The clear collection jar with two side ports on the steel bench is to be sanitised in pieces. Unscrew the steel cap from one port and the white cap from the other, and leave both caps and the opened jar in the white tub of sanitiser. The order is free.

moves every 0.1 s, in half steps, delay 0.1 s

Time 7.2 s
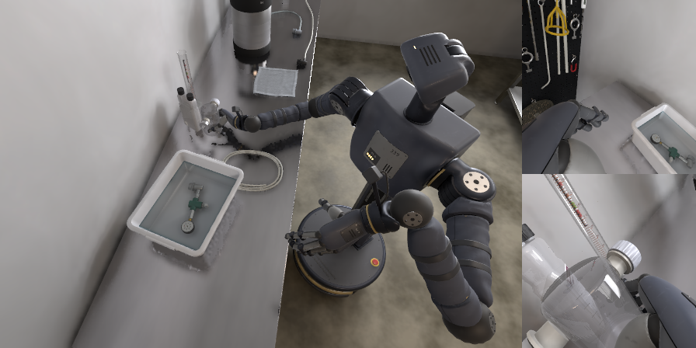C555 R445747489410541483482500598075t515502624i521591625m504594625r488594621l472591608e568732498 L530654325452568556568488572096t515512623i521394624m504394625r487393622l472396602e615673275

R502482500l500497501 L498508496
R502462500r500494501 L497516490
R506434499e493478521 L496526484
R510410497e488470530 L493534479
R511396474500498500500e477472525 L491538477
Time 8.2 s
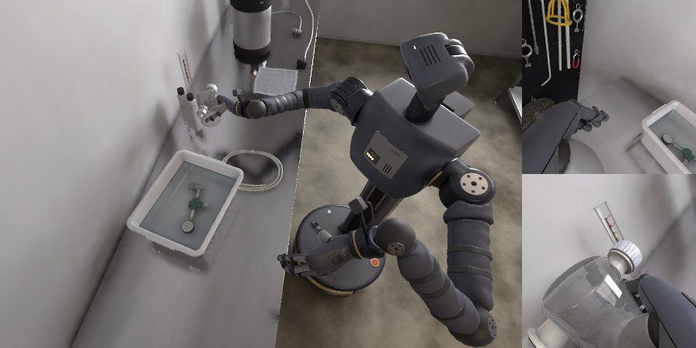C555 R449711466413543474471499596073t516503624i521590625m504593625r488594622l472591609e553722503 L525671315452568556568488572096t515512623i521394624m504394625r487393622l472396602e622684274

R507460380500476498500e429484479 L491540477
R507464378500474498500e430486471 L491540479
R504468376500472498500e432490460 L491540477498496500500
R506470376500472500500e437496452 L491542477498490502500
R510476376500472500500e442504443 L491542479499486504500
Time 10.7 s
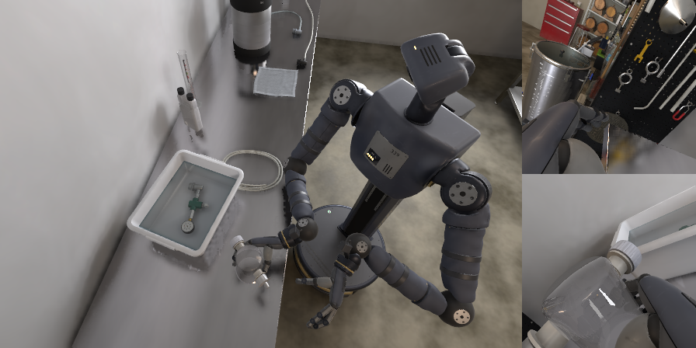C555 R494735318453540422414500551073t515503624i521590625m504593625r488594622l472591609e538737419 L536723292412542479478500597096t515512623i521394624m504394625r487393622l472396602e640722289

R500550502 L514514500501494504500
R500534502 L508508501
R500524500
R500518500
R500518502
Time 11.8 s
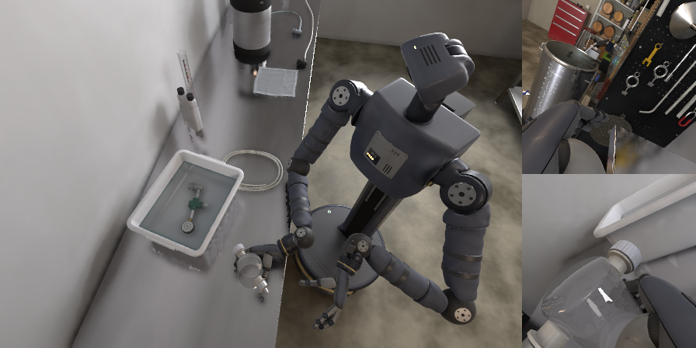C555 R493747318453541421414500551073t515503624i521590625m504593625r488594621l472591609e541739421 L538725292412541477475500597096t515512623i521394624m504394625r487393622l472396602e642723289

Rt500499500i500501500m500501500r500501500l500501500
Rt500498500i500502500m500502500r500502500l500502499
Rt499498500i500503500m500504500r500504500
Rt499497500i500504500m500505500r500505500l499505498
Rt500491500i500511500m500511500r500511500l499512494
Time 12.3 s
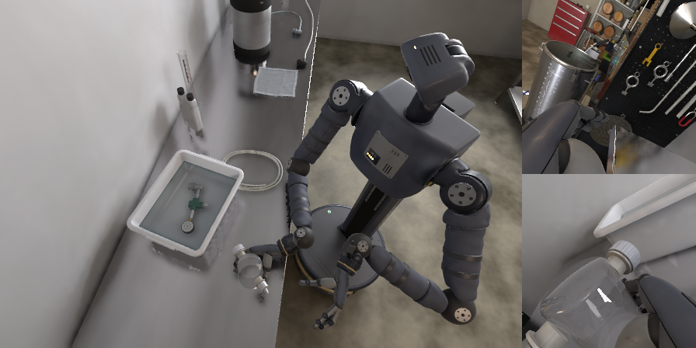C555 R493747318453541421414500551082t515498624i521594625m504597625r488598622l473591608e541739421 L538725292412541477475500597096t515512623i521394624m504394625r487393622l472396602e642723289

Rt500487498l500513494
Rt500491499l500509496
Ri500504499l499506497
Rm500501500
Rt500501500i500502499
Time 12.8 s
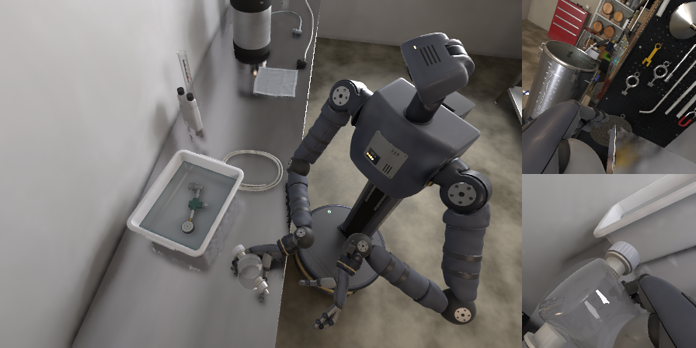C555 R493747318453540421414500551096t515486622i521605624m504606625r488607622l472604602e541739421 L538725292412541477475500597096t515512623i521394624m504394625r487393622l472396602e642723289

Rt500502501
hold
R502500502
Rt500503501
R502498504i500503499
R510490519
R521478540e497510537
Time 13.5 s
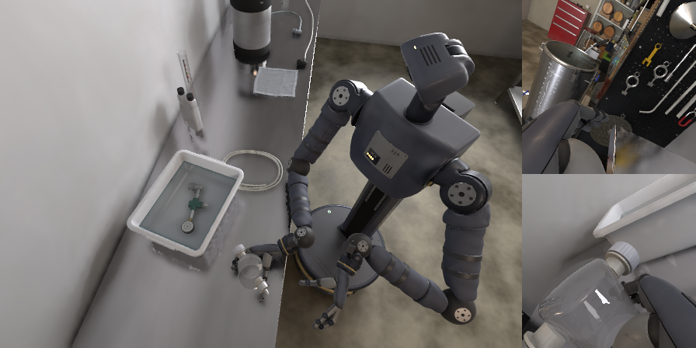C555 R494747319453541421414500551096t515488623i521605624m504606625r488607622l472605602e542740423 L538725292412541477475500597096t515512623i521394624m504394625r487393622l472396602e642723289

R534466564i500501500e495512555
R541454581500498498500t500499500i500499500e497514569
R521436588503490492500e482504577
R491424586506482481500
R459420572507472473500
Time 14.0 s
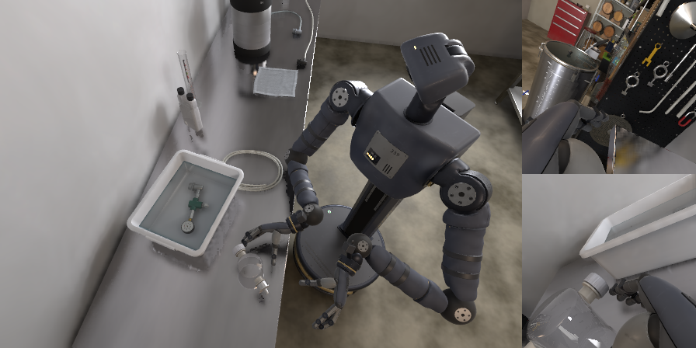C555 R501734338459544420412503547096t515489623i521605624m504606625r488607622l472605602e537741441 L538725292411541477475500597096t515512623i521394624m504394625r487393622l472396602e642723289

R438422554508466467500
R433426541511462462500
R434434533513460462500
R433438531513460460500
R428440537516458456500
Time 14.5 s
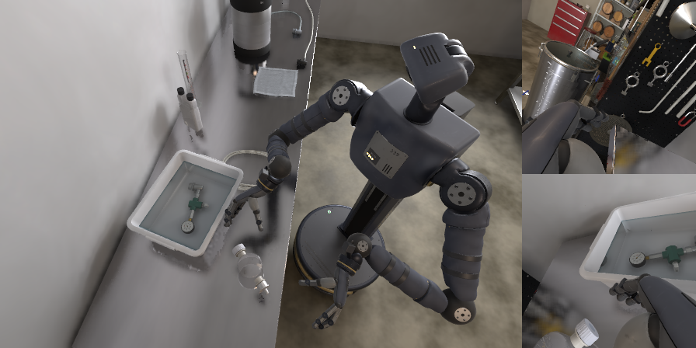C555 R486715351504558419407531518096t515488623i521606624m504606625r488607622l472605602e517725451 L538725292412541477475500597096t515512623i521394624m504394625r487393622l472396602e642723289

R425442546520452451500
R431450559522448451500
R441464572522448453500e445400493
R452480585524450455500e451390508
R467500601526450454500e460390515
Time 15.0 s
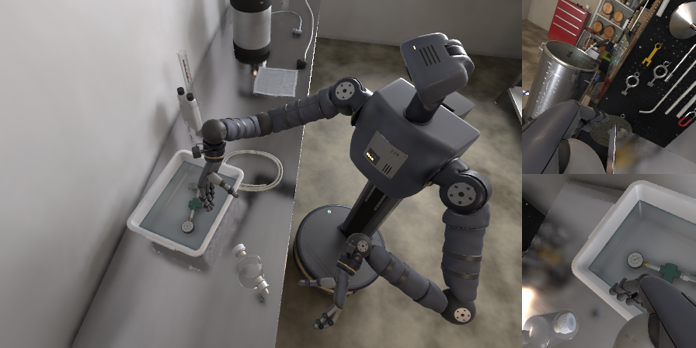C555 R470702368563557446428569489096t515488623i521606624m504606625r488607622l472605602e501698449 L538725292412541477475500597096t515512623i521394624m504394625r487393622l472396602e642723289

R479512605525454458500e475410513
R487516588518466469500e485434510
R493516571513474478500e487438512
R496516561512480484500e494442517
R497512553509486489500e496452515
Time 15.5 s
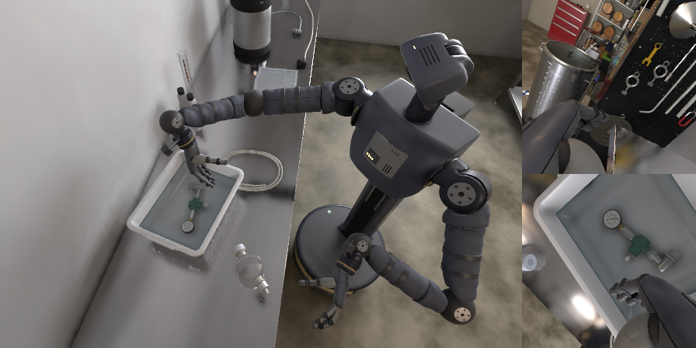C555 R467705394591538482459590483096t515488623i521606624m504606625r488607622l472605602e497678453 L538725292412541477475500597096t515512623i521394624m504394625r487393622l472396602e642723289

R496508535505492495500e497474506
R498504512e498492500
hold
R502502498
hold
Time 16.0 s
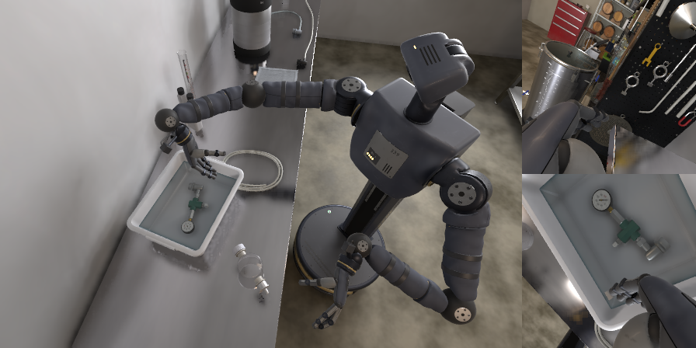C555 R466706400593536488463591484096t515488623i521606624m504606625r488607622l472605602e496675454 L538725292412541477475500597096t515512623i521394624m504394625r487393622l472396602e642723289

hold
Ri499500500m500497500
Ri498500500m500477498r500487502l501497502
Ri496500500m501449480r500454492l502476507
Ri495500500m501446461r502439468l506443494
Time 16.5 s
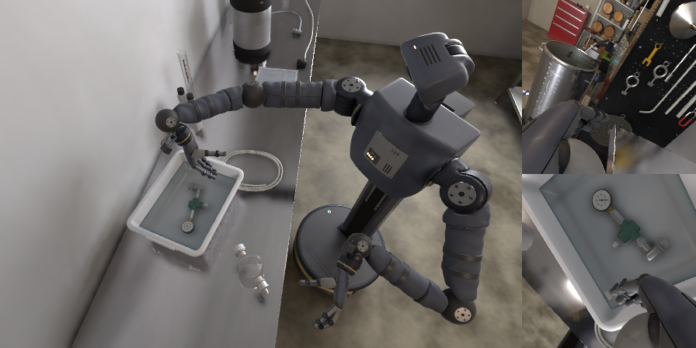C555 R466706400593536488463591484090t515488623i519606624m504581622r487589623l473598605e496675454 L538725292412541477475500597096t515512623i521394624m504394625r487393622l472396602e642723289

Rm502463457r502451449l507438467
Rm501486472r503477457l505462452
Rl501489464
Rm500498493r500499494l500501487
Rm500499495r500500495l501501495
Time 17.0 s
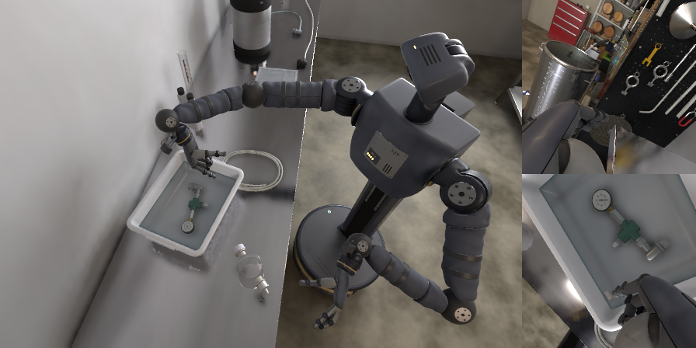C555 R466706400593536488463591485072t515488623i515606624m506544578r490539571l478538562e496675454 L538725292412541477475500597096t515512623i521394624m504394625r487393622l472396602e642723289

Rr500501495 L498500502
Rr500501497l500500498 L491498511
Rr500500499 L481496529498500500500
L470494546
L461490561e437536542
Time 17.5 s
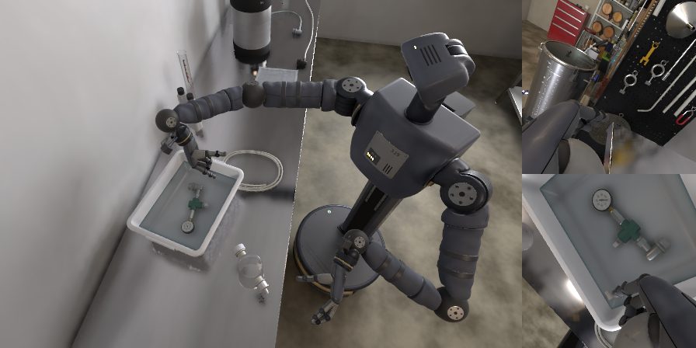C555 R466706400593536488462591485071t515488623i515606624m506543575r490540567l479539560e496675455 L534724298411540477475500597096t515512623i521394624m504394625r487393622l472396602e635726293

L459486574e428540554
L460480580e425536562
L464474581e426528564
L470474578e431520563
L476476568e443514556
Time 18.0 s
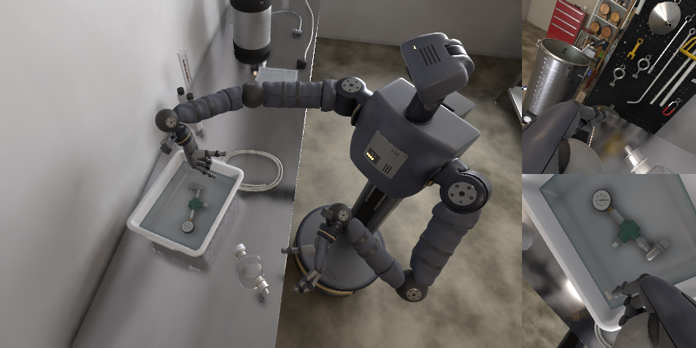C555 R466706400593536488463591485071t515488623i515606624m506543575r490540567l479539560e496675454 L524719319412541477475500597096t515512623i521394624m504394625r487393622l472396602e615735309

L484480550e457508544
L492486531
L498494512
hold
hold
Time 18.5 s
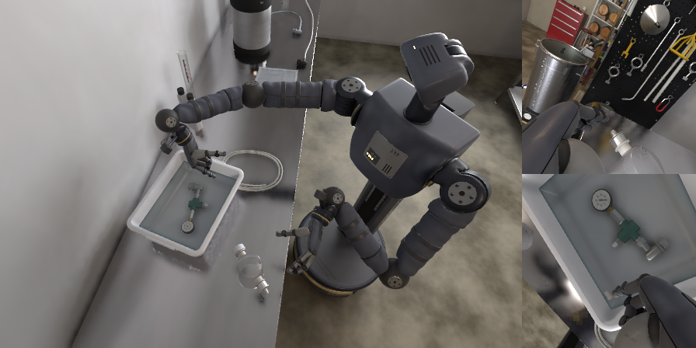C555 R466706400593536488463591485071t515488623i515606624m506543575r490540567l479539560e496675454 L522716327412540477475501597096t515512623i521394624m504394625r487393622l472396602e609736316

L500500500
hold
L494516499
L485536496
L477556491
L468570488e515508504
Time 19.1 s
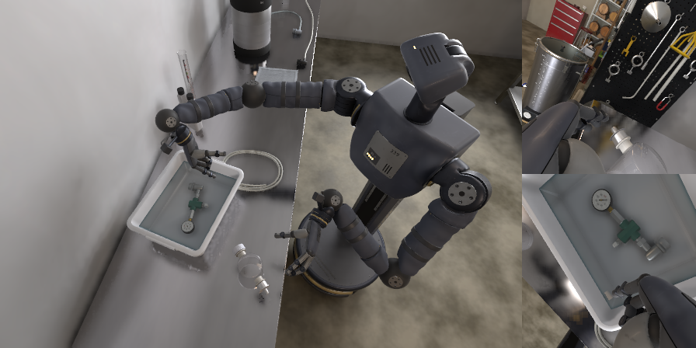C555 R466706400593536488463591484071t515488623i515606624m506543575r490540567l479539560e496675454 L519721326411540477475500597096t515512623i521394624m504394625r487393622l472396602e611737317

L460576487e507504505
L452572486e495502509
L441562483e481498512
L433550482e468492514
L435538482e464488515
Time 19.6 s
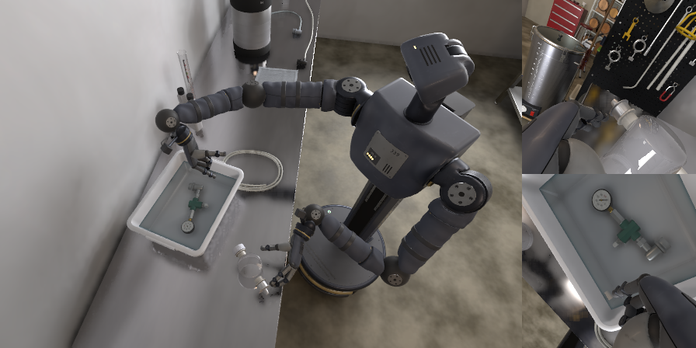C555 R466706400593536488462591485071t515488623i515606624m506543575r490540567l479539560e496675455 L506740322411540477475501597096t515512623i521394624m504394625r487393622l472396602e608737319

L442528485e464488515
L454518488e469488512
L469514492
L483506496
hold
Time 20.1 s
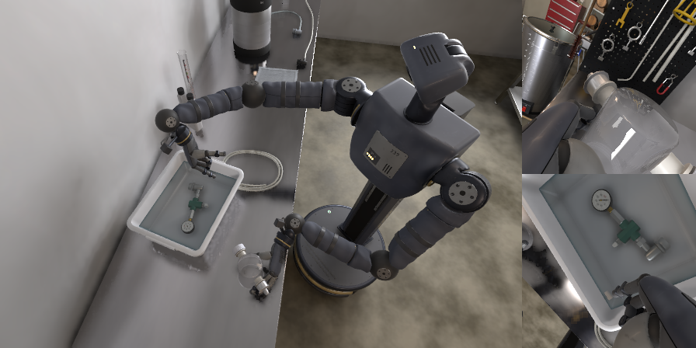C555 R466706400593536488463591485071t515488623i515606624m506543575r490540567l479539560e496675455 L493747319411540477475500597096t515512623i521394624m504394625r487393622l472396602e601735323

hold
Rt500502501i500498501 L500500500t500498501i500502501m500502500r500503500l500502501
Rt500510501i500490501 Lt500496501i500505501m500505500r500505500l500503502
Rt500512501i500489501 Lt500496501r500505500
Rt500513501 Lt500492501i500506500m500505500r500505500
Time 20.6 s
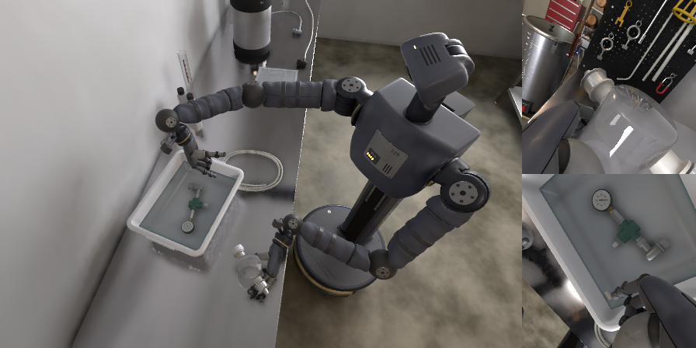C555 R466706400593536488463591484060t515495624i516597625m506543575r490540567l479539560e496675454 L493747319411540477475500597096t515509624i521399625m504398625r488398622l472398604e601735323

Ri500494500 Li500505500m500505500r500505500l500503502
Rt500500501i500492501m500500499r500500499l500500499 Lt500494500i500505500m500505500r500505500l500504502
Rt500491498i500497500 Lt500496500i500506500m500505500r500505500
Rt500499499 Lt500496500i500505500m500505500r500505500
Rt500499499l501500500 Lt500498500i500505500m500505500r500505500l500502501
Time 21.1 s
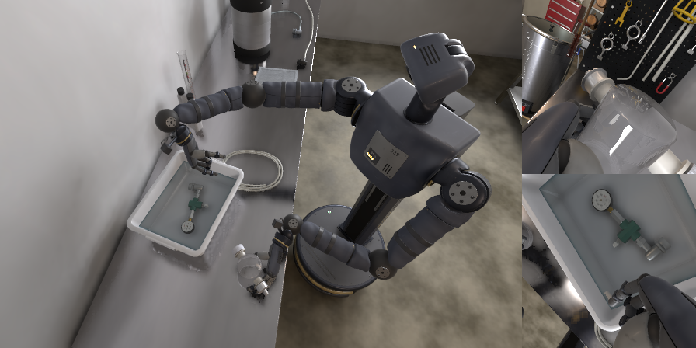C555 R466706400593536488463591485054t515498625i516590625m506543574r490540566l478539559e496675454 L493747319412540477475500597080t515501624i521407625m504405625r488405622l472402606e601735323

Rt500502499 Lt499500500i500499500m500505500r500505500
Rt500503499 Lm500505500r500499500l501502501
Lt500494501i500503500m500501500r500501500l501506502
Lt501480501i500511501m500502500r500502500l501508503
Lt501468499i500517500m500506500r500504500
Lt501465497i500518499m500509499r500505500
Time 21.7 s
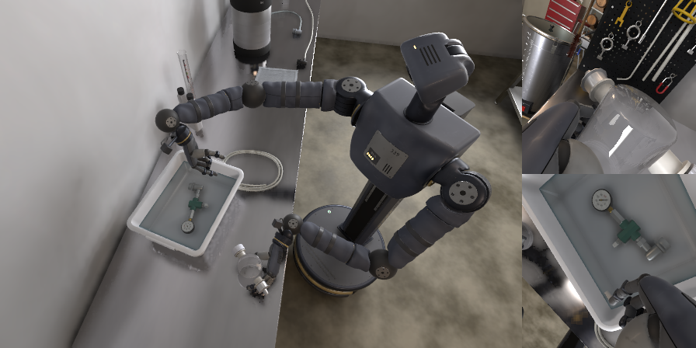C555 R466706400593536488463591484049t515503624i516591625m506543574r490540566l479539559e496675454 L493747319411540477475501597075t516498625i521409625m504408625r488407621l473410609e601735323

R506500487 L504484499i499519499m500511499r500506500
R515500472e497490494 L506464501
R524498451e498490488 L511438507498510502500
R532496433500500500500e499498478 L516422514497522504500r501506501
R538496422e498506468 L516430528491534509500
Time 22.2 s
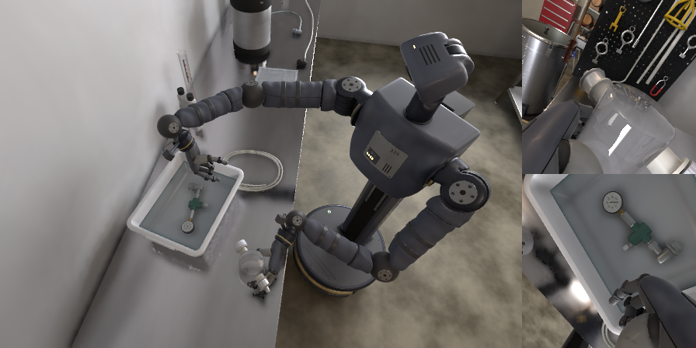C555 R471706390593536488463592485049t515503624i516591625m506543574r490540566l479539559e496674451 L495735321409539484483501598073t516497624i520410625m504408625r487407621l472410609e603734318

R540496418e499506464 L510446543485544512500
R542500420e499504464 L507466554484548514500
R543502424e499500464 L503474558482548516500
R546506436e501508474 L504482560482544514500
R548508449e500512484 L505486556484538514500t499468497r500505500l501501500
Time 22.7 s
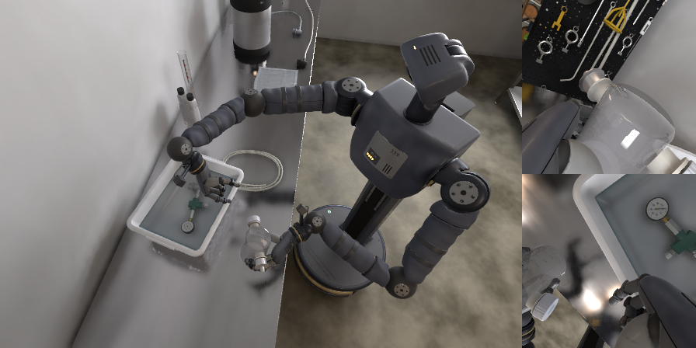C555 R483706369593536489463592485049t515503624i516591625m506543574r490540566l479539559e496676442 L496725336406527518523517596073t516497624i520410625m504408625r487407622l472410609e611731306

R545510470 L504488550487530512500
R537510489 L501490542491520507500
R522508499 L499492526495510505500t499468497l501502501
hold
hold
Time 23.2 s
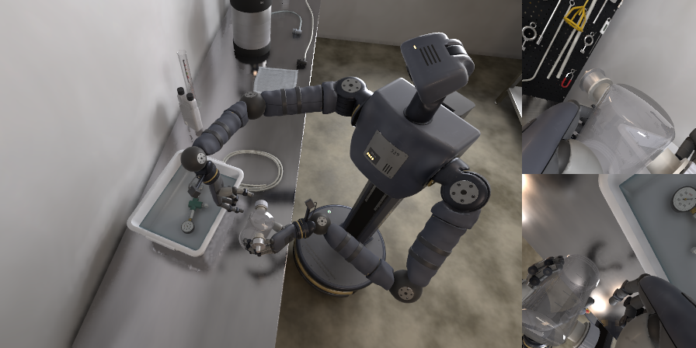C555 R490708365593536488463591484049t515503624i516591625m506543574r490540566l479539559e496678443 L497722346408523532537526589073t516497624i520410625m504408625r487407622l473410609e613730305

L502500498
hold
Lt499468498i500518500l500501500
R510502501t500503500i500497500
R534510498504502498500t500509501i500491501
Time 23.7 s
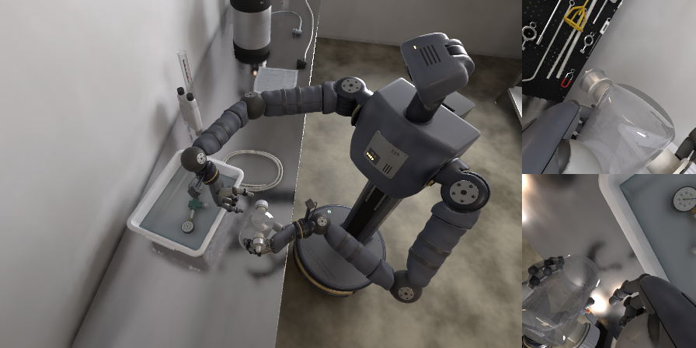C555 R491709365593536488463592485048t515503624i516590625m506543574r490540566l479539559e496678444 L497723346408523532537526589073t515498624i520410625m504408625r487407622l472410609e613730305

R552516495506504497500t500503500i500496500 Lr501505500l501503501
R556518495t500507500i500493500
R552516493t500514499i500486499m500500497r500501498l500501498
R540512495t499501500i499500500m500500501r500501500l500500501 Ll500501500
R526508497m500500501r500500501l500500501
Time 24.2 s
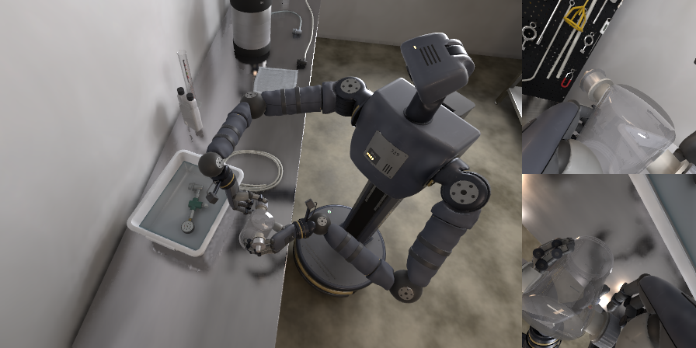C555 R504713363593535488464592487028t515517624i515576625m506543572r490540565l479539558e497682448 L497723346408523532537526589073t515498624i521411625m504409625r487407622l473411609e613730305

Rt500493500
Ri500503500 Li500517500l501503501
Rm500501502
Lt503467498
Rt500506500i500495500
Rm500500501 Lt504467498l500502500
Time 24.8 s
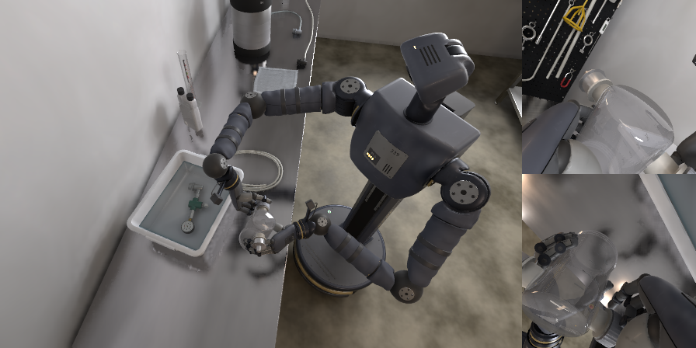C555 R506713363593535488464592488038t515511624i515583625m506544573r490540566l479539560e497682448 L497723346408522532538526589073t513498624i521411625m504409625r488407622l473410609e613730304

Ri500495500
Rt500504500i500495500
Rt500503500i500495500 Lt505467498l500503501
Rt500503500i500495500
R504502499t500503500i500495500
